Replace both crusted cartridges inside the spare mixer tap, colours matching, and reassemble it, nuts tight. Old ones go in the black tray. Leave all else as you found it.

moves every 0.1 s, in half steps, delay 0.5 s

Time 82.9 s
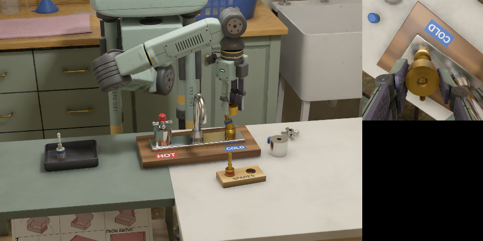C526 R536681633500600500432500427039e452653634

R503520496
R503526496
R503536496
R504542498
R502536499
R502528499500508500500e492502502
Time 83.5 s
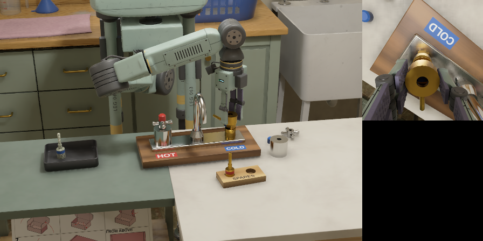C526 R535687634500600500432500427039e450656633

R500524500500546500500e488484511
R500522500500588500500e482466521
R500520500500612500500e483456527
R500520500502616499500e489474517
R502520499500616500500e489486510
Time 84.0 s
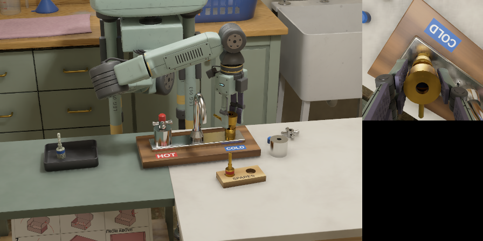C526 R536690633500600500432500427038e450658632

R502520499500616500500e496502500
R502520499500616500500e496500502
R502520499500616500500e496502500
R502520499498618501500e499510494
R502520499498618501500e498506496
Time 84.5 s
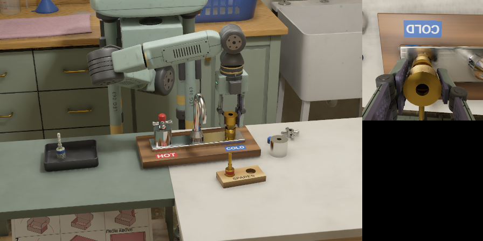C526 R536691633500600500400500490038e448650637

R502520499500616500500e500502500
R501520497501616502500e500502500
R501522497501618502500e501506497
R501522497501618502500e503506496
R501522497501616502500e502508495
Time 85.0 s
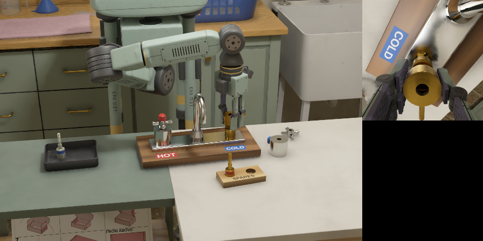C526 R536691633501600500441500581038e447649637

R501522497501618502500e504506495
R501522497501616502500e502508495
R499522498501618502500e502510495
R499520498503616501500e500500500
R499520498503614501500e501504497
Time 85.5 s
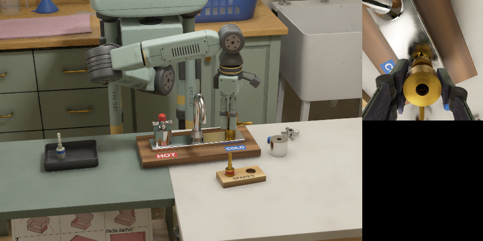C526 R536691634501600500538500592038e447649638

R499520498503618501500e502510495
R499518498503618501500e501506497
R499518498504616500500e498508496
R499518498504610500500e499496503
R497518499503572501500e496494505
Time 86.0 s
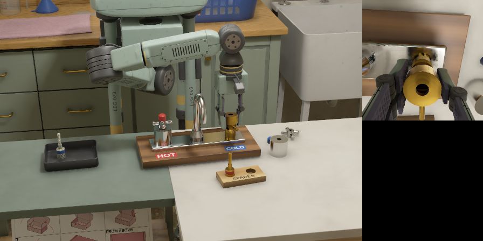C526 R536691634501600499599499514038e447648638

hold
hold
hold
R499514498
R499510498503496501500
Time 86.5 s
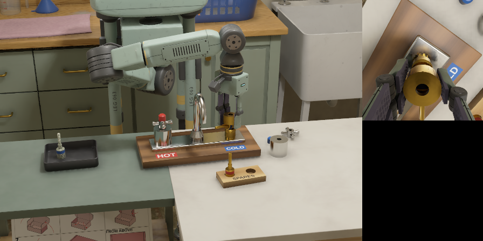C526 R536691633500600499564499423038e447648638

R499508498502470499500
R499508498500440500500
R499508498500424500500
R499508498500418500500e509546475
R499508498500418500500
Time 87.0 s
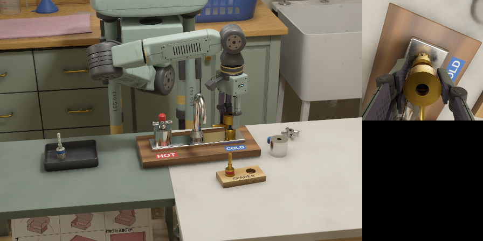C526 R536691633500600499554500416038e447646638

R500508500501420502500e505524488
R500510500501420502500e503508496
R499508498501418502500e503508496
R499508498500418500500e497504499
R499508498500420500500e500512496
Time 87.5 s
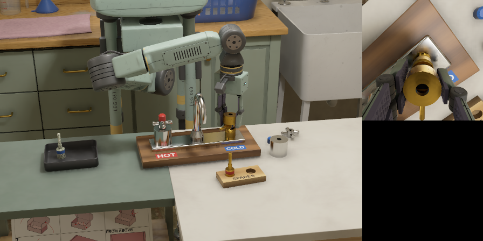C526 R536691633500600500590499457038e448653635

R500508500501420502500e498500501
R500508500501420502500e500502500
R500508500503420501500e499504498
R499508498503424501500e498498501
R501508497501450502500e496496502
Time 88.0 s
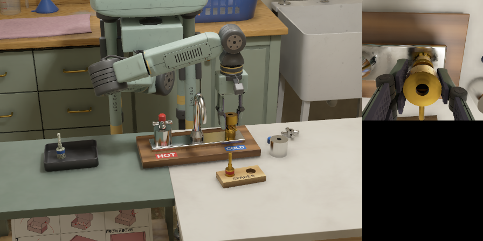C526 R536691633500600499596500527038e449656633

hold
hold
hold
R500504500
R500502500
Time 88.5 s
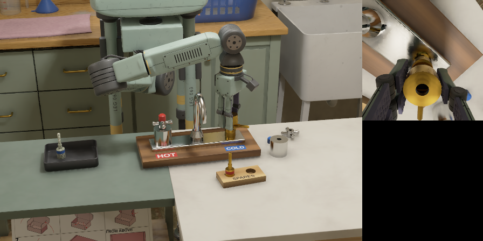C526 R536691634500600500558500581038e449656633

hold
hold
R500502500500500500510
R500502500500500500508
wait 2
R500494500
R500488500
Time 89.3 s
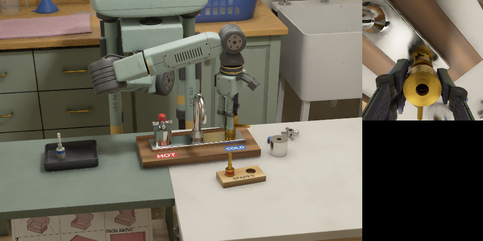C526 R536691634500600500555500583038e449655633

R500484500
R500482500
R500486500
hold
hold
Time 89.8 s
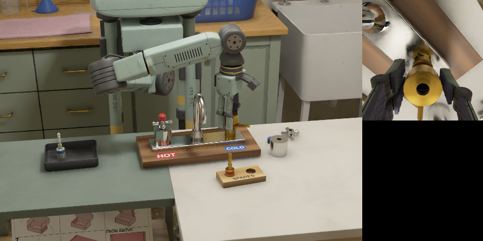C526 R536690634500600500555500583046e449655633

hold
R500502500500500500487
hold
R500500500
hold
hold
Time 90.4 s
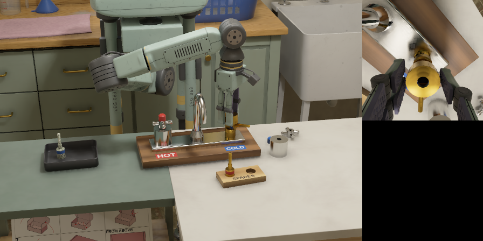C526 R536687633500600500555500583046e450654634

R500500500500500500492
hold
hold
R500496500500500500504
R500486500
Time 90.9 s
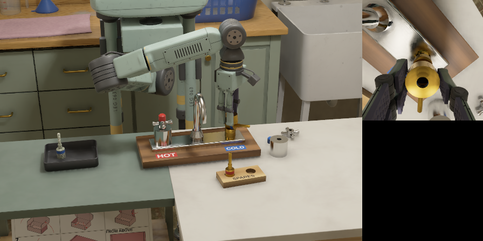C526 R536687633500600500555500583039e450654634

R504474503
R507464505
R521466518
R547478539
R567496555
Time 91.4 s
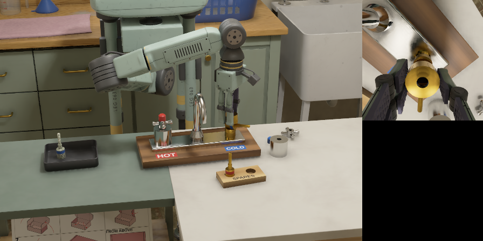C526 R536687633500600500555500583039e450654634

R578512563
R574528561
R571544558
R558564547e555520485
R543584534e547558469
